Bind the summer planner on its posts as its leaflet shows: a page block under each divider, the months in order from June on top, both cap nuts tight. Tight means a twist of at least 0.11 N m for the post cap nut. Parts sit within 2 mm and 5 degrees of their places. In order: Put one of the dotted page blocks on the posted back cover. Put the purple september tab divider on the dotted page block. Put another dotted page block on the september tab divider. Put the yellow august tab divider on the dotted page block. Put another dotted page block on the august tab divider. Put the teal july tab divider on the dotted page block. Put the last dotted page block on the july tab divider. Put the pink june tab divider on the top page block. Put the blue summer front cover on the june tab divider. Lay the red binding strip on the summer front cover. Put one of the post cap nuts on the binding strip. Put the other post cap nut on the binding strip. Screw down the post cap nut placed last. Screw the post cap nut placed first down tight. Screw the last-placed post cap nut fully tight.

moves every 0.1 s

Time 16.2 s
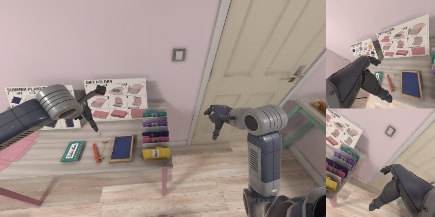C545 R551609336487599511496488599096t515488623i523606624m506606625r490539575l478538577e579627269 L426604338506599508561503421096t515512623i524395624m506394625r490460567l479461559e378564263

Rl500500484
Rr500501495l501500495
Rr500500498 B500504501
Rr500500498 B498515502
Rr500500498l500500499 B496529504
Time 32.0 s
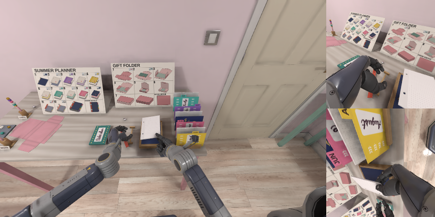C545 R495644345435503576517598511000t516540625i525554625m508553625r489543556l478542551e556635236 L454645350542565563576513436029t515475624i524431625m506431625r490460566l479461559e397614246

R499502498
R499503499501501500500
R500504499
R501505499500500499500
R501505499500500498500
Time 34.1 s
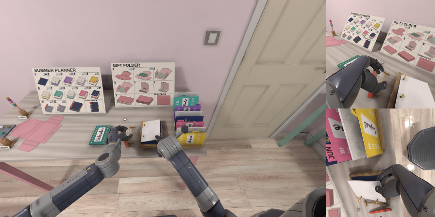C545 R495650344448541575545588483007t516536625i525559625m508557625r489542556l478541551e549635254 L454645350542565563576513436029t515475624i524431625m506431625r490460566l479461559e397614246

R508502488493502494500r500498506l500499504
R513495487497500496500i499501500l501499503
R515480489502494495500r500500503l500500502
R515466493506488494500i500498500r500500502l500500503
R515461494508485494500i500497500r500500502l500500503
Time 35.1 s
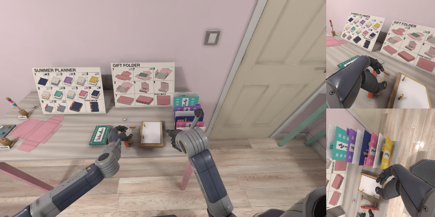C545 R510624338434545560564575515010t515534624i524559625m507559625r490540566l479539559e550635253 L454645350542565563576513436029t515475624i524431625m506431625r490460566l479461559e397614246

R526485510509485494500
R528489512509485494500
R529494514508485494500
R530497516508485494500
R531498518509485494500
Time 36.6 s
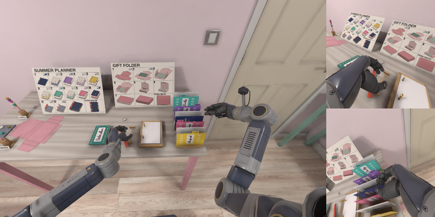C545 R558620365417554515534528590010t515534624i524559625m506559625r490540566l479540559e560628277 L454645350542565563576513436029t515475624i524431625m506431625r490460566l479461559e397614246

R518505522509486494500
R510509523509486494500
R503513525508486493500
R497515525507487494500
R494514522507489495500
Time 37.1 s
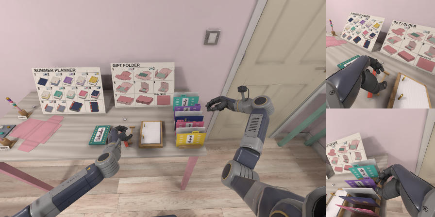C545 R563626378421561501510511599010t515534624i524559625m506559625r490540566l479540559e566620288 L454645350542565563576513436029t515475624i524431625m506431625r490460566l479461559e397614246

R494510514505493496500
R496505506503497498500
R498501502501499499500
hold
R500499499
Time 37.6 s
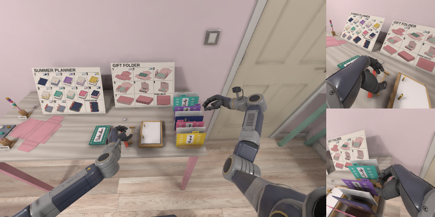C545 R561629383423564498503506600010t515534624i524559625m506559625r490540566l479540559e567618291 L454645350542565563576513436029t515475624i524431625m506431625r490460566l479461559e397614246

hold
hold
R493500498501501499500
R486500498
R484500498
R485500498
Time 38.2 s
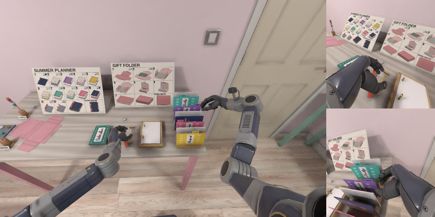C545 R556629382424565499504506600010t515534624i524559625m506559625r490540566l479540559e565620290 L454645350542565563576513436029t515475624i524431625m506431625r490460566l479461559e397614246

R487500498
R490500499
R494499499
hold
hold
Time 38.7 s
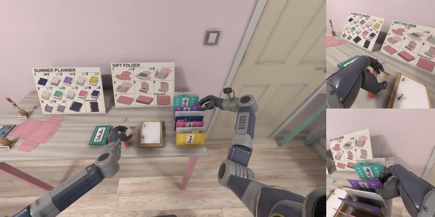C545 R552630382424565499504506600010t515534624i524559625m506559625r490540566l479540559e563621289 L454645350542565563576513436029t515475624i524431625m506431625r490460566l479461559e397614246

hold
Rt500504500i500495500m500495500
hold
Ri500495500m500495500
Rt500503500i500495500m500495500
Rt500503500m500496500
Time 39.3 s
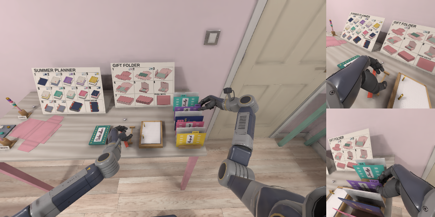C545 R552630382424565499504506600000t515538624i524553626m506553626r490540566l479540559e563621289 L454645350542565563576513436029t515475624i524431625m506431625r490460566l479461559e397614246

Rt500503500
Rt501506498i499496498m500497498
Rt502518493i497491496m499492495r500500498l500500498
Rt504528486i496486493m499487492r500500497
Rt504529485i496486493m499486492l501500497
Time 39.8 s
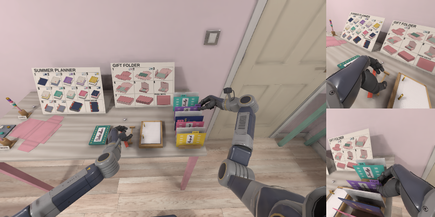C545 R552629382424565499504506600000t515540624i525550625m505551625r490540564l478540557e563621289 L454645350542565563576513436029t515475624i524431625m506431625r490460566l479461559e397614246

Rt504529485i495485493r500500497
R500497500i493487494r500500497l501501498
R500495500l500500498
Ri496485493r500500497l500500498
R500498499
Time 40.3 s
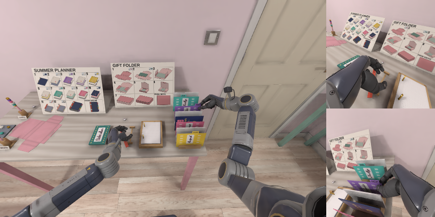C545 R552629382424565499504506600000t514541623i517551625m506551625r490540560l479540554e563620289 L454645350542565563576513436029t515475624i524431625m506431625r490460566l479461559e397614245

Rt504528486i502484493r500501497l500501498
hold
R500496499
R500486499t502528486i495487494r500501499l500501498
R500474501
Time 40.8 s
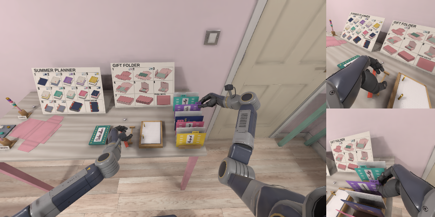C545 R552624382424565499504506600000t515541623i523551625m506551625r490541557l478541552e563620290 L454645350542565563576513436029t515475624i524431625m506431625r490460566l479461559e397614246

R499462502
R499453503i499484492r500501499
R499450504
R497453502499502501500i500482492m499488493r499501499
R490466495495506505500
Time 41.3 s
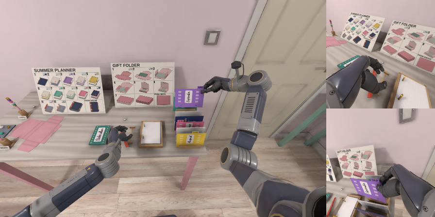C545 R551600384423564500506507600000t516541623i521551625m507550624r490542556l478542551e565611299 L454645350542565563576513436029t515475624i524431625m506431625r490460566l479461559e397614245

R483482489492510508500
R479496485491512509500t500529485i497487493r500501500
R479505483491513509500i496489495m497486492
R479509483490513509500
R479510483490512510500i495491496m497485491
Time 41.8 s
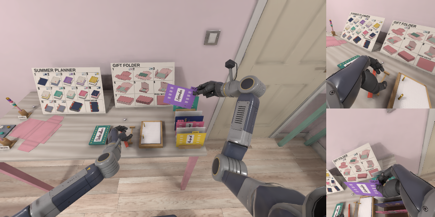C545 R539600376415551509527528592000t515541623i525550625m507551625r490543556l478542551e558618293 L454645350542565563576513436029t515475624i524431625m506431625r490460566l479461559e397614246

R479510483491512510500t501528486i495489495
R479510483491513509500
R478509483490512509500
R478509483490512509500t502528486i496487494
R479509483490513509500
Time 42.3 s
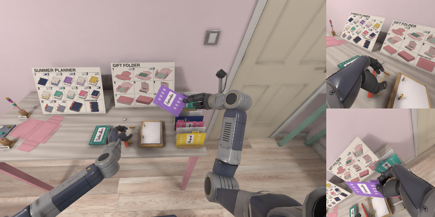C545 R528604369411540521540547579000t515541623i524551625m506551625r490543556l478542551e550626281 L454645350542565563576513436029t515475624i524431625m506431625r490460566l479461559e397614246

R479509483491512509500
R479510483491512509500
R479510483490512510500i495489495
R479509483490512510500
R479509483490513509500
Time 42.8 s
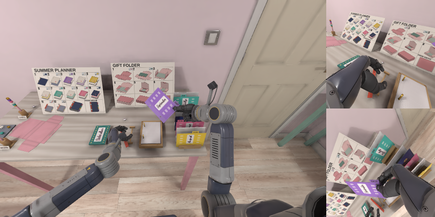C545 R515610360412528538546569555000t515541623i524551625m506551625r490543556l478542551e546631269 L454645350542565563576513436029t515475624i524431625m506431625r490460566l479461559e397614246

R478509483490513509500i496487494
R478509483491512509500
R478509483491512509500
R479511483490513509500
R480513484490513509500
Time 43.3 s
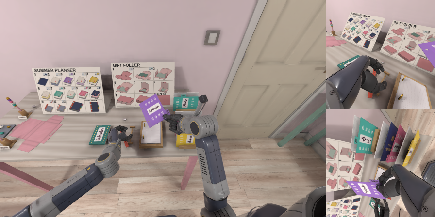C545 R503616351419523555544585529000t515541623i523551625m506551625r490543556l478542551e545634260 L454645350542565563576513436029t515475624i524431625m506431625r490460566l479461559e397614246

R480514485491513510500
R482518486491513510500
R484524487490512509500
R488531490491511509500
R493537493492511508500
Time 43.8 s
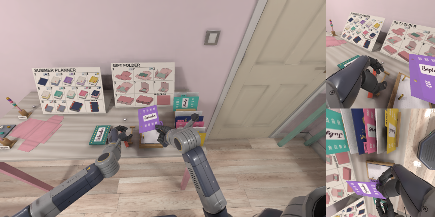C545 R495629346430520569532595504000t515541623i523551625m506551625r490543556l478542551e548635252 L454645350542565563576513436029t515475624i524431625m506431625r490460566l479461559e397614246

R497537495493509507500
R499533497494507505500
R501522499496504503500
R501511499498502502500
R501504499
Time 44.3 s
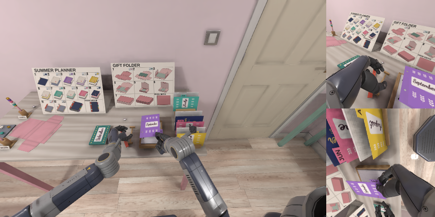C545 R494642345436521574525597494000t515541623i523551625m506551625r490543556l478542551e551635246 L454645350542565563576513436029t515475624i524431625m506431625r490460566l479461559e397614246

hold
hold
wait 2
R501503498499501498500
R501507497498501496500
R501507498498501497500
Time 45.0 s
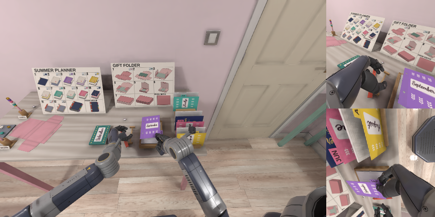C545 R495644345437524574528596492000t515541623i523551625m506551625r490543556l478542551e551635247 L454645350542565563576513436029t515475624i524431625m506431625r490460566l479461559e397614246

R501504499t501527486
R500504499500500499500
R500504499500500497500
R500504499499500494500
R499503500498500492500
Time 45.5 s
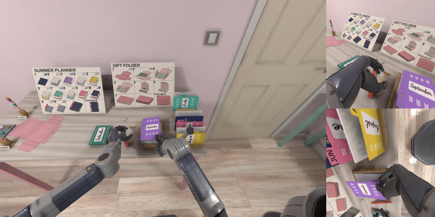C545 R494647345439529574533594491000t515541623i523551626m506551625r490543556l478542551e550635248 L454645350542565563576513436029t515475624i524431625m506431625r490460566l479461559e397614246

R498502500497500492500
R498501500497500493500
R498500499498500495500
R498500499499500497500t500526487i497484492
hold
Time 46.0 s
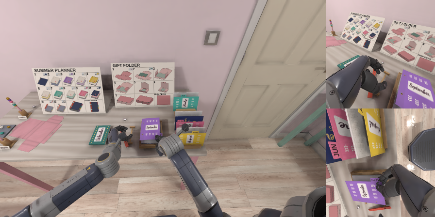C545 R494648345443538573543589487000t515541623i523553626m506550625r490543556l478542551e547635252 L454645350542565563576513436029t515475624i524431625m506431625r490460566l479461559e397614246

hold
Ri496486494m499487492
hold
hold
R501501499i494487494m500488492
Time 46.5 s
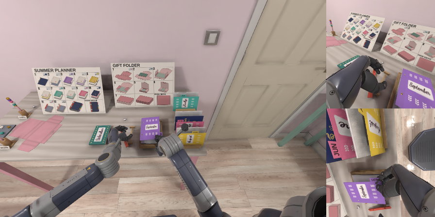C545 R494648345443538573543589487000t516541623i526553626m504550625r490543556l478542551e547635252 L454645350542565563576513436029t515475624i524431625m506431625r490460566l479461559e397614246

R502501499500501499500
R503501499
Rt498525488i496483493m497486492
R502499499
hold
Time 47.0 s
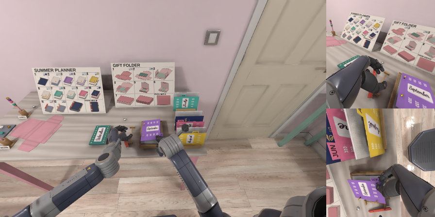C545 R494648345444539573544589487000t516541623i524553626m507550625r490543556l478542551e548635251 L454645350542565563576513436029t515475624i524431625m506431625r490460566l479461559e397614246

hold
hold
R500498499495502495500t499514494i498492497m498493496
R500497499489504490500t500501500i500501500m500499500
R500499499487505488500t500499500i500502500m500501500
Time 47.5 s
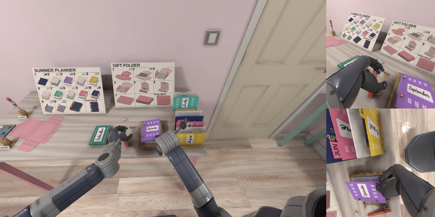C545 R494648345449548571550584478000t516540623i524553626m506550625r490543556l478542551e543634256 L454645350542565563576513436029t515475624i524431625m506431625r490460566l479461559e397614246

R501501498487504488500t500498500i500503500m501503500
R503502496489504489500t499497499i500503499m500504499
R505503493490503491500t499494500i501509501m500510500r500499502l500499501
R508502489493502494500t499493500i500508499m500508500r500500504l501497503
R511497486496501496500t499496501i499504500r500499504l501498505
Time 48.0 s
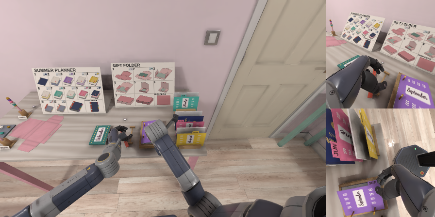C545 R497650341465570562562567460013t516533624i524562626m507560625r490542558l478540552e536631265 L454645350542565563576513436029t515475624i524431625m506431625r490460566l479461559e397614246

R513483488501494496500t500500501i499499499m499501500
R514469492506487496500r500497504l500500502
R515464494508485497500t500501500r500498505l500501503
R515464495508485497500
R516466496507485497500l500500503
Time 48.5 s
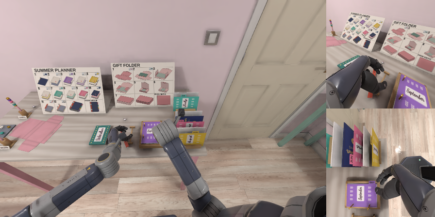C545 R504635337456567560573566480013t515533624i523561625m506561625r490540565l478540557e539632263 L454645350542565563576513436029t515475624i524431625m506431625r490460566l479461559e397614246

R517470497507485496500r500500501
R519475498508485496500r500500501
R521480500508485497500
R523484502508484497500l501500501
R525488503508484497500
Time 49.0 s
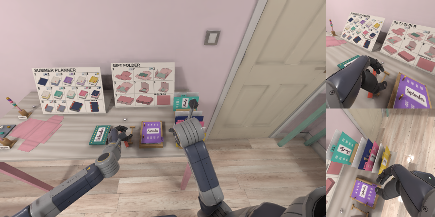C545 R514622337443562554578561512013t515533624i523561625m506561625r490540566l478539559e544633261 L454645350542565563576513436029t515475624i524431625m506431625r490460566l479461559e397614246

R527492504508485497500
R528494505508485496500
R528496506508485496500
R529498506508485497500
R530500507508485497500
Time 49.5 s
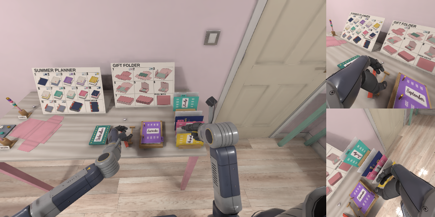C545 R529619340432558544573553543013t515533624i523561625m506561625r490540566l479539560e550635254 L454645350542565563576513436029t515475624i524431625m506431625r490460566l479461559e397614246

R530499507508485496500
R529500507507484496500
R529500507507484496500
R530499507508485496500
R530500507508485497500
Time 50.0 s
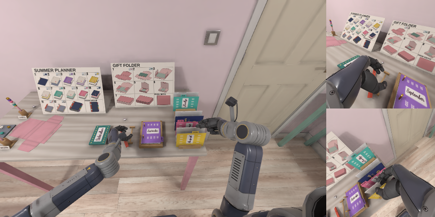C545 R545619344425558531559540570013t515533624i523561625m506561625r490540566l479539560e551635256 L454645350542565563576513436029t515475624i524431625m506431625r490460566l479461559e397614246

R529500507508485497500
R528501507508485496500
R526503507508484496500
R523505507507484496500
R520508507508485496500
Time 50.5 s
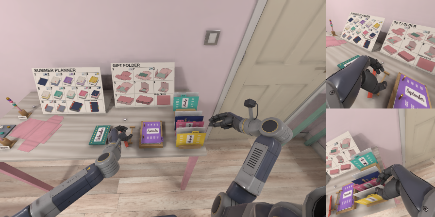C545 R559621348421559516537525589013t515533624i523561625m506561625r490540566l479539560e555632266 L454645350542565563576513436029t515475624i524431625m506431625r490460566l479461559e397614246

R515512507508485497500
R509519506508485497500
R502525506507485496500
R497527506507487496500
R495526505506489497500
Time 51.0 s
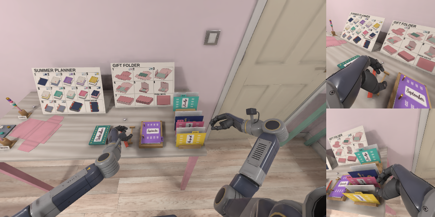C545 R563632351422563502511510599013t515533624i523561625m506561625r490540566l479539560e558631270 L454645350542565563576513436029t515475624i524431625m506431625r490460566l479461559e397614246

R496519502504492498500
R498510501502496499500
hold
R500500499
hold
